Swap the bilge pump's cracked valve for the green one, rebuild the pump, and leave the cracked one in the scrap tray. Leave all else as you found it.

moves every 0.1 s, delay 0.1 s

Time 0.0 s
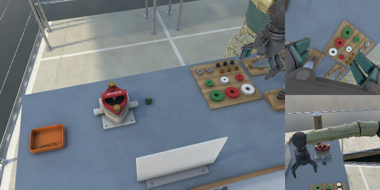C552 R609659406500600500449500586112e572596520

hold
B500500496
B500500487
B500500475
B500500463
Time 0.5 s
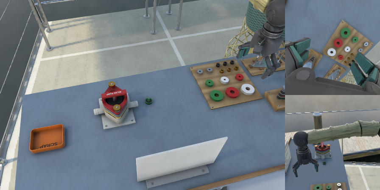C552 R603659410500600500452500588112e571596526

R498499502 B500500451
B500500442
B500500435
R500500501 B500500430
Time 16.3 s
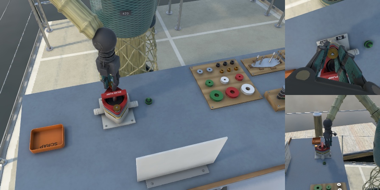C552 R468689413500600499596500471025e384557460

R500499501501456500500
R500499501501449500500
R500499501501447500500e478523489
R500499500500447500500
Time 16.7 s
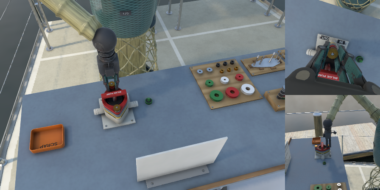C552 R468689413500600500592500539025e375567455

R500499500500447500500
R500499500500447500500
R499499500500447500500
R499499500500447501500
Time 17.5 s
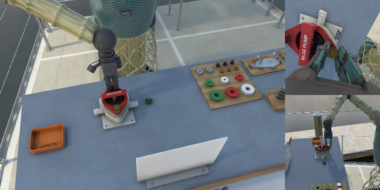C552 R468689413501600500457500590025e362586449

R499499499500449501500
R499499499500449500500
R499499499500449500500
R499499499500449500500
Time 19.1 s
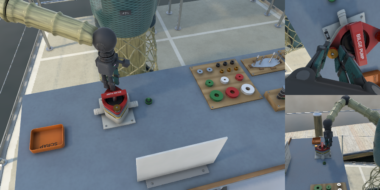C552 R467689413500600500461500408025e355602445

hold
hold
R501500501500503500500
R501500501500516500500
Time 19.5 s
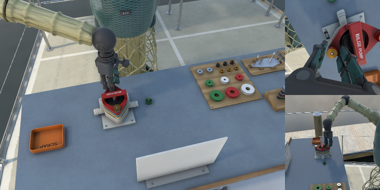C552 R467689413500600500461500408037e355602445

R500500501500531500500
R500499500500542500500
R501499500500548500500e504491502
R501500500500550500500
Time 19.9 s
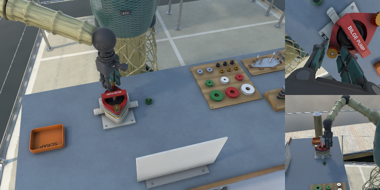C552 R467689413500600500422500438037e356598445

R501500500500551500500
R500499501500551500500
R500499501500551500500
R500499500500551500500
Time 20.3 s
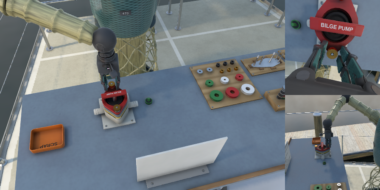C552 R467689413500600500401500511037e359592447

R500500500500551500500
R501500500500553500500
R501500500500553500500
R501499500500553500500
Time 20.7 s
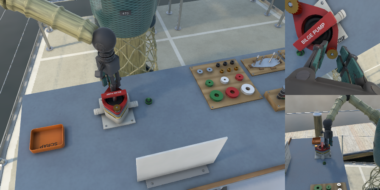C552 R468689413500600500438500578037e362585449

R500499500500553500500
R500499500500553500500
R500500501500553500500
R500500501500553500500
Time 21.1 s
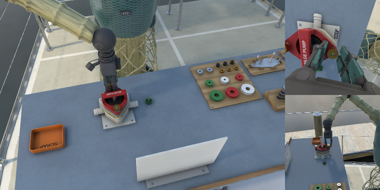C552 R467689413501600500514500599037e367577451

R501499500500552500500
R500499500500553500500
R500500500500553501500
R501500500500553500500
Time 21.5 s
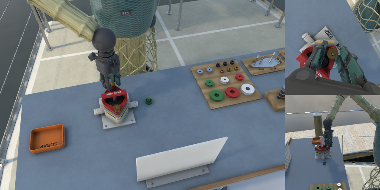C552 R467689413501600500581500558037e374568455

R501500500500552500500
R500499501500552500500
R500499501499553500500
R501499501500553501500
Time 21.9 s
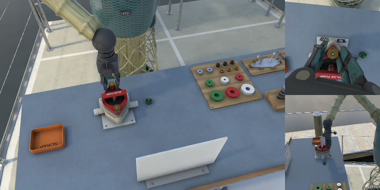C552 R467689413501600500598499482037e384557460

R501499500500553501500
R500500500500548500500
R500500500500541500500
R500500500500527500500
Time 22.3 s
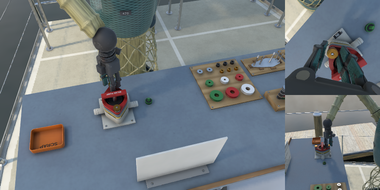C552 R467689413500600500559500419037e397548465

R501499500500510500500
hold
R499500500500500500463
hold
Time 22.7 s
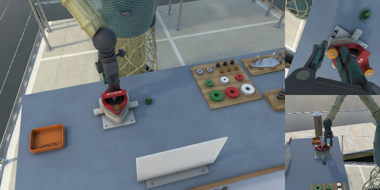C552 R467689413500600500545500411037e399547465

hold
hold
hold
hold
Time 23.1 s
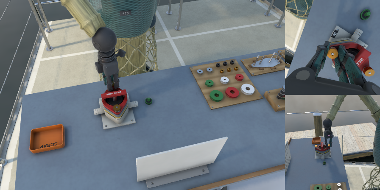C552 R467689413500600500545500411025e399547465

R500500500500484500500
R500500500500467500500
R500500500500456500500e473518488
R500500500500451500500
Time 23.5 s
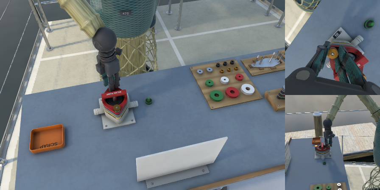C552 R468689413500600500578500437025e391552462

R500500500500447500500
R500500500501447500500
R500500500501447500500
R500500500500448500500
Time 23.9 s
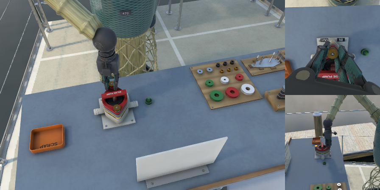C552 R468689413500600499599500512025e378563456

R500499500500447500500
R500499500501447500500
R500499500501447500500
R500499500500447500500
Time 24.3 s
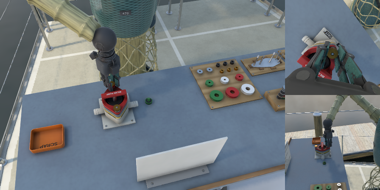C552 R468689413500600500560500580025e369574452

R500499500500447500500
R500499500500447500500
R500499500500447500500
R500499500500448500500
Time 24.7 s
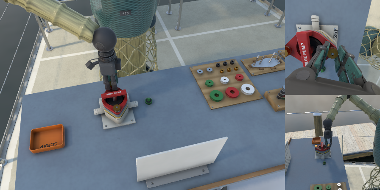C552 R468689413501600500483500599025e363583449

R500499500500448500500
R500499500500447501500
R499499500500447501500
R500499500500447500500
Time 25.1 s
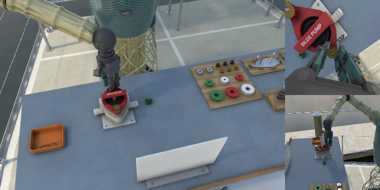C552 R468689413500600500418500557025e359591447

R500499500500448501500
R500499499500449501500
R500499499500449500500
R500499499500450501500
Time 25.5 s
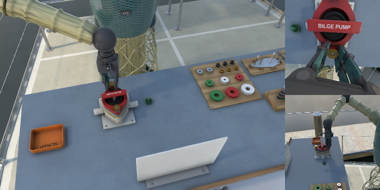C552 R468689413500600500402500482025e357597446

R500499499500450501500
R500499499500450501500
R500499499500453500500
R500499499500459500500
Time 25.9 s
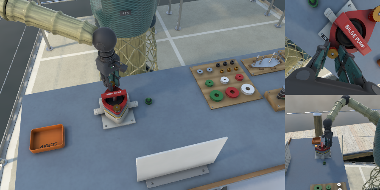C552 R468689413500600501440500420025e355602445

R500499499499473500500
R500499499499489500500
hold
hold
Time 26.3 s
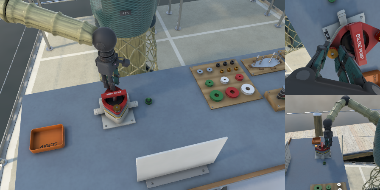C552 R468689413500600500461500408025e355603444

R500499499500500500512
hold
hold
R500499499499501500500
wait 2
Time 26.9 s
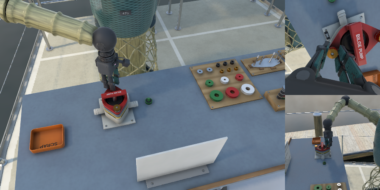C552 R467689413500600500461500408038e355603445

hold
hold
R501500501500505500500
R500500501500519500500
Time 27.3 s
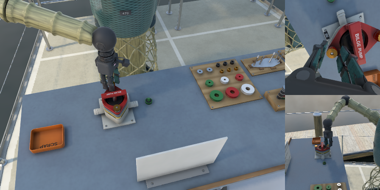C552 R467689413500600500458500409037e355602445

R500500501500533500500
R501500500500543500500
R501499500500548500500
R500499500500550500500
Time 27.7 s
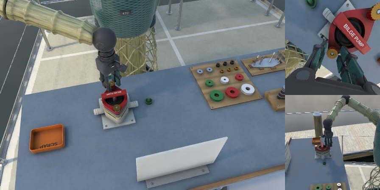C552 R467689413500600500414500449037e356598445

R500500500500551500500
R501500500500550500500
R501500500500551500500e504490503
R500499500500551500500
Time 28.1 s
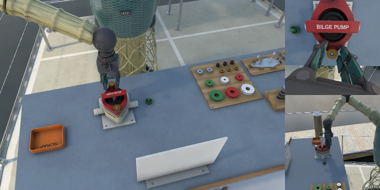C552 R468689413500600500403500524037e359593447

R500499501500552500500
R500499501500553500500
R501500501500553500500
R501500500500553500500
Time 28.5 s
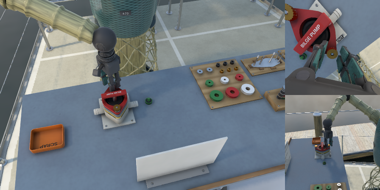C552 R467689413500600501449499586037e362586449

R500500500499553500500
R500499500499552500500
R501499501500552500500
R500499500500553500500
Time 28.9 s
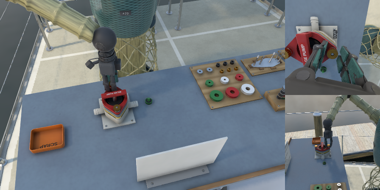C552 R468689413500600500526500596037e366578451

R500500500500553500500
R501500500500553500500
R501499500500553500500
R500499500499553500500
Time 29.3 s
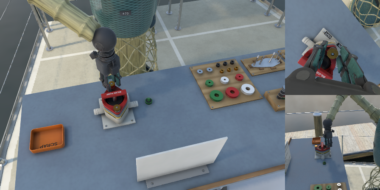C552 R468689413500600500588500547037e373569454

R500500501499552500500
R500500501500553500500
R500499500500553500500
R500499500500553500500
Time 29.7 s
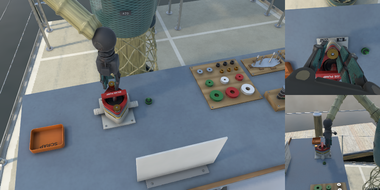C552 R467689413500600500595500469037e383558459

R501500501500552500500
R501500500500546500500e533477513
R500500500500539500500
R500499500500524501500
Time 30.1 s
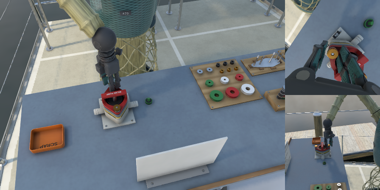C552 R468689413500600500552500415037e396549465

hold
hold
R500500500500499500463
hold
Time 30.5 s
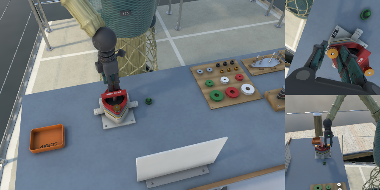C552 R467689413500600500546500411031e398548465

R501500500500500500500
hold
hold
hold
R500500501500484500500
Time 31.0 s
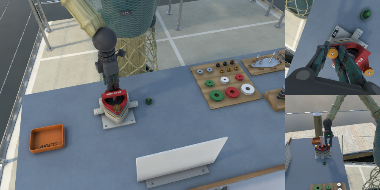C552 R467689413500600500546500411025e398548465

R500500501500467500500
R500500501500457500500
R500500501501450500500
R500500501501447500500
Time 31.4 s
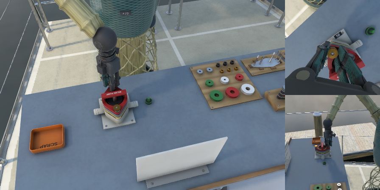C552 R468689413499600499589500454025e386556460

R500500501501447500500
R500500501501447500500
R500500500501447500500
R500500500501446500500
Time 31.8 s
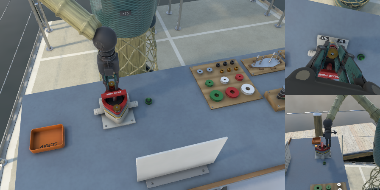C552 R468689413500600499595500532025e374567455

R500500500501446500500
R499500500501447500500e483521492
R499500500501448500500
R499500500501447500500
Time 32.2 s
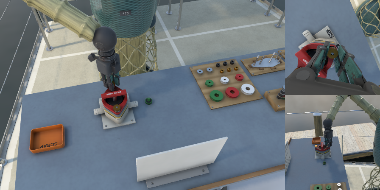C552 R468689413500600499542500591025e367577451

R499500500501447500500
R499499500501447500500
R499499500501447500500
R499499500500448501500
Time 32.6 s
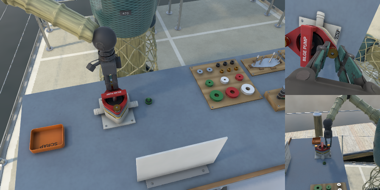C552 R468689413501600500463500593025e361586449

R499499499500448501500
R499499499500447501500
R499499499500447501500
R500499499500448501500
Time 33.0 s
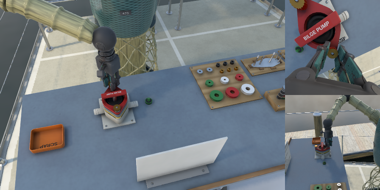C552 R468689413501600500408501538025e358593447

R500499499500449501500
R500499499500450501500
R500499499500450501500
R500499499500449501500
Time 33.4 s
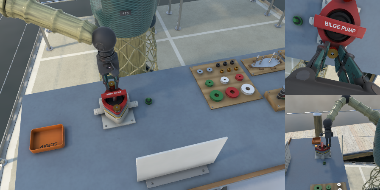C552 R467689413500600501407501463025e356598446

R500499499500450501500
R500499499499454501500
R500499499499460500500
R500499499499473500500
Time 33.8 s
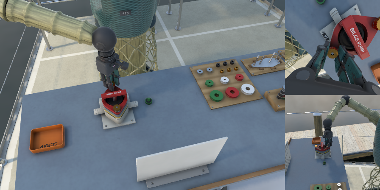C552 R467689413500600501452501412025e355602445

hold
R500499500499498500500
hold
R500499500499500500512
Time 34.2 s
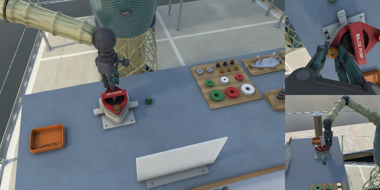C552 R467689413500600501461501408025e355603445

hold
R501500500
hold
R501500500500501500500
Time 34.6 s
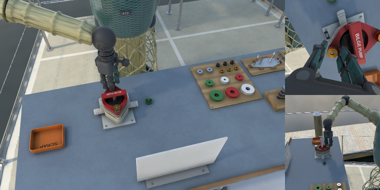C552 R467689413500600500461500408037e355603445

R500499500500512500500
R500499500500527500500
R501500501500539500500e503494501
R501500501500546500500
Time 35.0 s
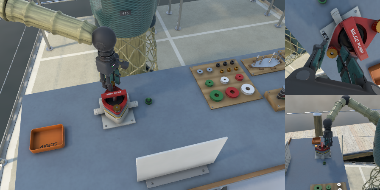C552 R467688413500600500431500428037e355601445

R500500500500549500500
R500499500500550500500
R500500500500551500500
R501499500500550500500
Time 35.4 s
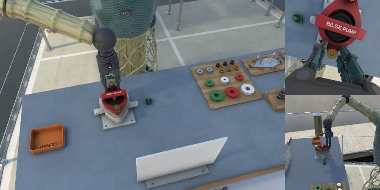C552 R467688413500600500400500495037e357595446

R500500500500550500500
R500499500500551500500
R501499501500552500500
R500500500500553500500
